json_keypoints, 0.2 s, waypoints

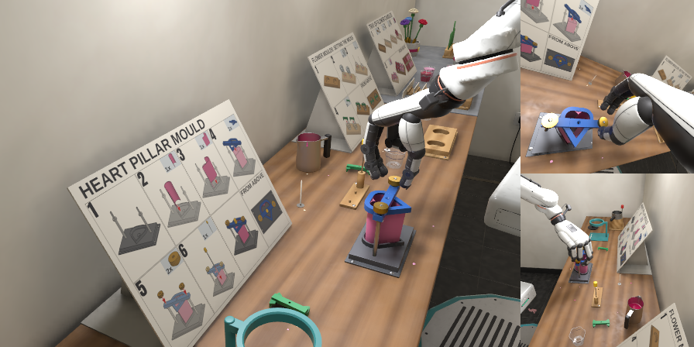R 346 337 135, 0 -1 -100, 97 -24 0, 38, tips 14 32 177, 33 92 178, 9 92 178, -14 57 94, -31 56 85. Base. Camera 26 1139 560, 56 -69 -46, -77 -63 0
{"arm": {"points": [346.0, 338.5, 254.5, 317.3, 344.0, 134.5, 374.0, 330.2, 134.5], "thumb": [14.3, 32.4, 177.5], "index": [33.4, 91.9, 177.9], "middle": [8.9, 92.3, 177.8], "ring": [-13.9, 56.6, 93.9], "little": [-30.5, 55.5, 84.8]}, "base": [0.0, 0.0, 0.000]}

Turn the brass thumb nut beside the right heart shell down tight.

{"arm": {"points": [341.9, 351.6, 255.2, 320.4, 356.3, 135.1, 364.0, 345.5, 135.3], "thumb": [25.9, 46.8, 175.9], "index": [33.5, 91.5, 178.0], "middle": [8.9, 92.4, 177.8], "ring": [-14.0, 57.1, 93.5], "little": [-30.3, 55.6, 84.1]}, "base": [0.1, 0.1, 0.000]}
